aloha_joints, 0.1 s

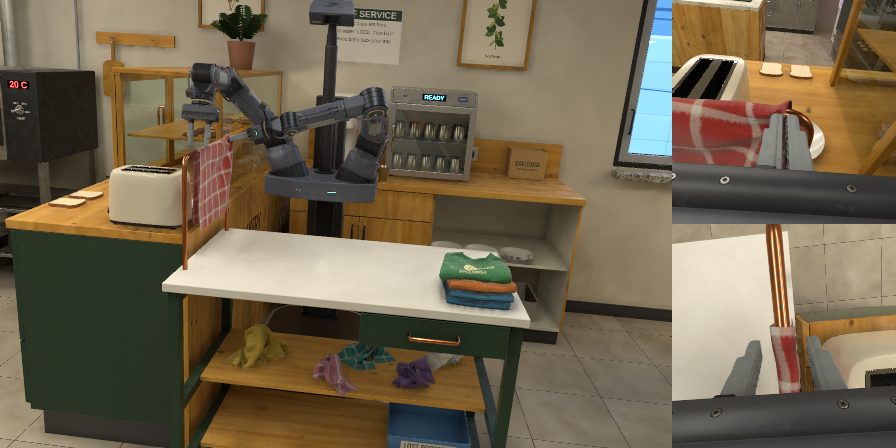R joints 14 44 28 43 -40 81 2, 660 -328 1168, 26 0 -97, 0 -100 0, 42. L joints -10 61 52 99 1 1 -62, 358 -300 1150, 0 -95 -31, -100 0 0, 3. Torso joints 592. Base. Camera 2505 326 1452, -96 -10 -27, -12 99 6
[-0.173, 1.063, 0.909, 1.736, 0.017, 0.020, -1.086, 0.03, 0.252, 0.774, 0.484, 0.758, -0.690, 1.420, 0.036, 0.38, 0.592, 0.000, 0.000, 0.000]

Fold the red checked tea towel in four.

[-0.173, 1.061, 0.909, 1.735, 0.018, 0.021, -1.086, 0.05, 0.271, 0.777, 0.492, 0.796, -0.698, 1.384, 0.049, 0.38, 0.591, 0.000, 0.000, 0.000]
